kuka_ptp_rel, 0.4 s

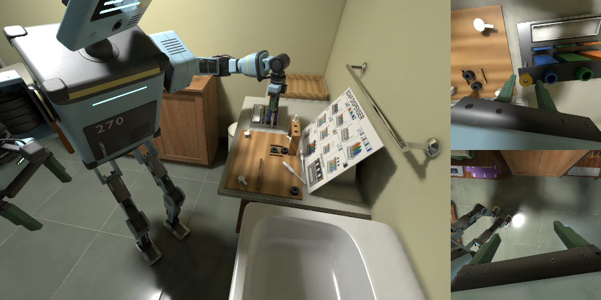R joints 123 70 -69 134 -73 98 -162, 363 -274 296, 10 12 -99, 75 -66 -1, 110. L joints -5 69 47 97 73 -102 5, 327 647 140, 2 1 -100, -24 97 1, 40. Torso joints 397. Base. Camera 823 -210 657, -54 54 -64, 72 70 -1

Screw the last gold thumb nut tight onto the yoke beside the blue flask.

R: PTP_REL {A1 0.14, A2 -0.01, A3 0.10, A4 -0.02, A5 0.13, A6 0.10, A7 0.03}
L: PTP_REL {A1 2.14, A2 -0.75, A3 -1.58, A4 -0.40, A5 -0.95, A6 -1.02, A7 38.41}
